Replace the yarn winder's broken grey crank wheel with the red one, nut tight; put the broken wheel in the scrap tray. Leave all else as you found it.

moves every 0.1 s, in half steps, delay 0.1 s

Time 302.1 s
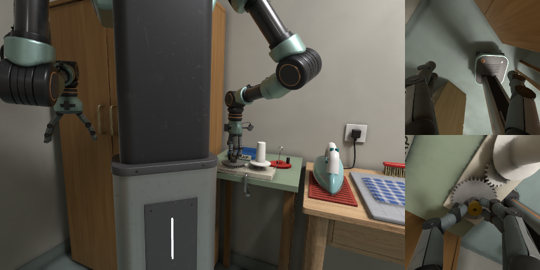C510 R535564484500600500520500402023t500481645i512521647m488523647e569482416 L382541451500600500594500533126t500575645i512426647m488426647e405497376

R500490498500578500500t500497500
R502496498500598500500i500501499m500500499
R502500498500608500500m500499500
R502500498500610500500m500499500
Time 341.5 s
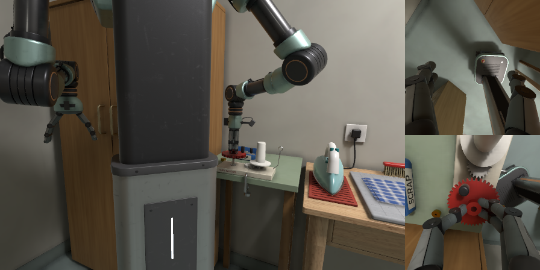C510 R535558483500600500479500402017t500483645i512517646m488517646e573479416 L382541451500600500594500533126t500575645i512426647m488426647e405497376

hold
hold
R500500500500502500500
R500502502498504500500
R500504502
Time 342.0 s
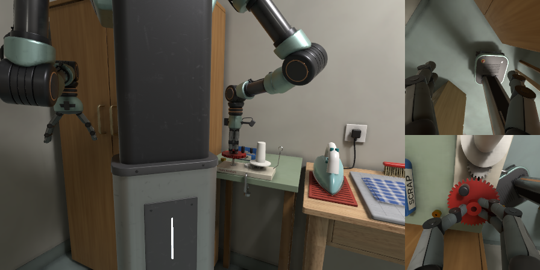C510 R536558483500600500478500402017t500483645i512517646m488517646e573479416 L382541451500600500594500533126t500575645i512426647m488426647e405497376

R500508500
R500510498
R500510498
R500508498
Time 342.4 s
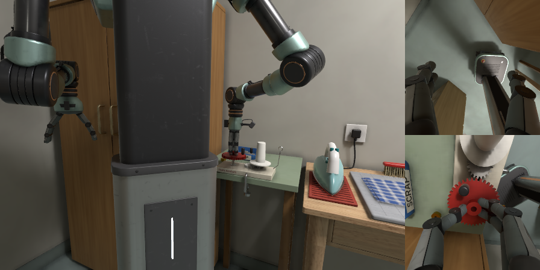C510 R536561483500600499477499403017t500483645i512517646m488517646e571480416 L382541451500600500594500533126t500575645i512426647m488426647e405497376

R498506498
R500506498
R500506498
hold
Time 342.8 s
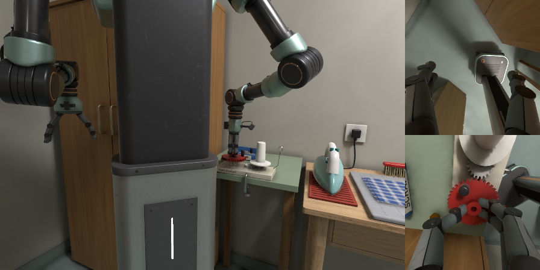C510 R536562484500600499477499403017t500483645i512517646m488517646e570481416 L382541451500600500594500533126t500575645i512426647m488426647e405497376

hold
hold
R502500498
R502498498
hold
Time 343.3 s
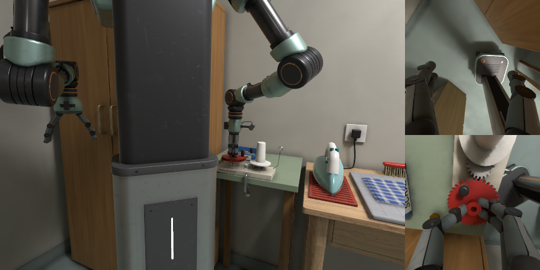C510 R536562483500600499477499403017t500483645i512517646m488517646e570481416 L382542451500600500594500533126t500575645i512426647m488426647e405497376

R500500500
hold
R498500498
hold
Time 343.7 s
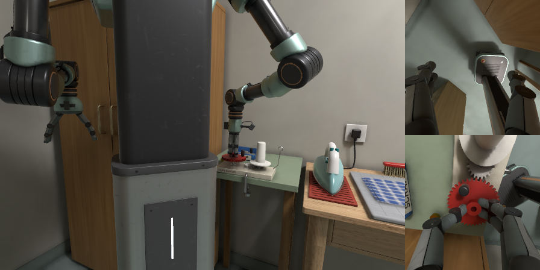C510 R536562483500600499477499403017t500483645i512517646m488517646e570481416 L382541451500600500594500533126t500575645i512426647m488426647e405497376

R498500498
R499500496
hold
R501500496
R502498498
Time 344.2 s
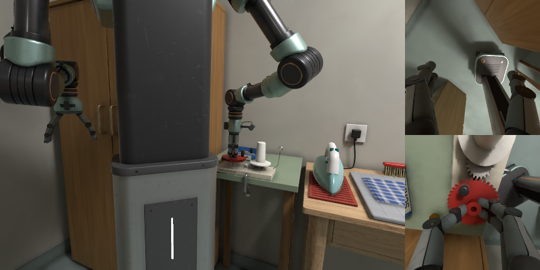C510 R536562483500600499477499403017t500483645i512517646m488517646e570481416 L382541451500600500594500533126t500575645i512426647m488426647e405497376

hold
R502496500
R502498502
hold
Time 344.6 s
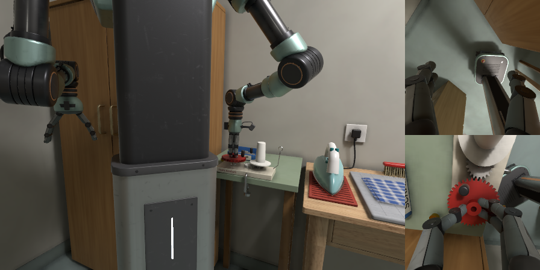C510 R536562483500600499477499403017t500483645i512517646m488517646e570481416 L382541451500600500594500533126t500575645i512426647m488426647e405497376

R500498500
R498498500
R498500500
R500502498
